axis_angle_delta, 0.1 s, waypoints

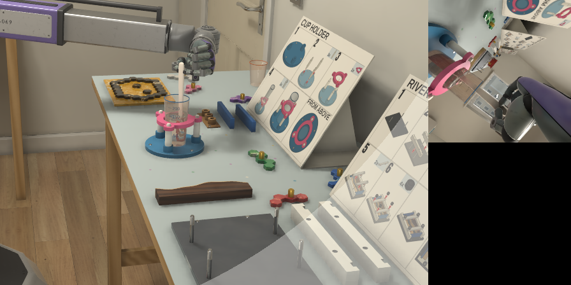R 723 -270 189, -69 -73 -2, 73 -69 0, 0, tips 18 36 104, 19 57 103, 7 33 70, -8 29 64, -17 31 56. Base. Camera 818 -1888 659, 0 93 -37, 100 2 4

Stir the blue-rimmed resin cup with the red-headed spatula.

position: -1.9 -0.9 0.0; rotation: 0.38 -0.19 0.91 0.2; gripper: 0.1; thumb: 0.0 0.3 -0.2; index: 0.2 -0.6 -0.3; middle: 0.0 0.0 0.0; ring: 0.0 0.0 -0.1; little: 0.1 0.0 0.1
base: 0.0 0.0 0.0
